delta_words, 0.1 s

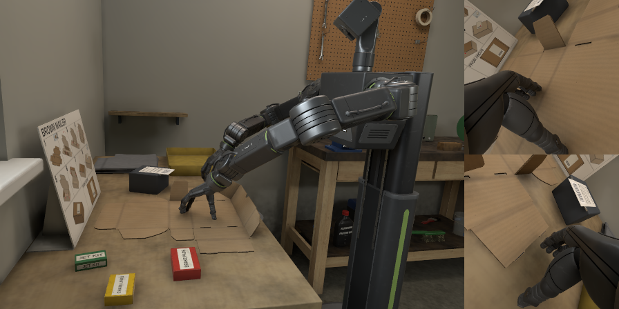R -44 385 1312, 6 99 13, -93 10 -36, 75, tips 12 -4 105, 17 83 105, 3 83 105, -11 83 102, -23 81 89. L -79 408 993, -5 100 2, 91 5 -41, 81, tips 13 11 103, 18 -89 104, 3 -90 105, -11 -90 102, -24 -88 86. Base. Camera 1221, 1 21 98, 100 -5 0

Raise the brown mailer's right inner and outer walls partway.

R down 3 tipaway 0 open 1t500500500i500500500m500499500r500500500l500502500 L left 1 down 9 away 1 tipaway 1 tipleft 1 close 8t507482504m500500500 B500500500
